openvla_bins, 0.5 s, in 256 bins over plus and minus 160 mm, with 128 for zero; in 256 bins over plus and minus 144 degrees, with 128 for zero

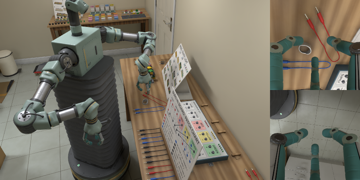R -216 278 1186, 2 82 57, -9 57 -81, 35, tips 0 -25 147, 22 13 147, -22 13 147. L 81 -4 1588, 15 73 67, 65 -58 49, 55, tips 0 36 146, 31 -18 147, -31 -18 147. Base. Camera 1016, -4 -81 -58

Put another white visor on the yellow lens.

128 128 128 128 128 128 63 128 128 128 128 128 128 128 128 128 127 149 124 128 130 129 101 128 128 128 128 128 128 128 128 128 128 128 128
